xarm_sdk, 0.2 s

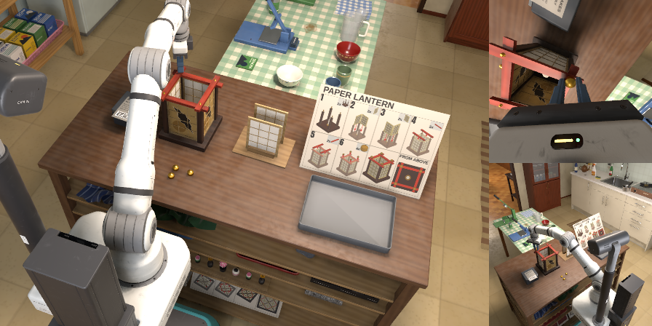R 727 153 224, 0 0 -100, 89 45 0, 21. Base. Camera -476 -407 1282, 63 16 -76, 31 -95 6
arm.set_servo_cartesian([726.7, 153.1, 224.1, 179.9, 0.1, 117.0])
arm.set_gripper_position(160)
base.move(0.0, 0.0, 0.0)

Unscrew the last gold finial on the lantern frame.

arm.set_servo_cartesian([726.8, 153.1, 223.8, 180.0, 0.1, 148.6])
arm.set_gripper_position(0)
base.move(-0.1, 0.0, 0.0)
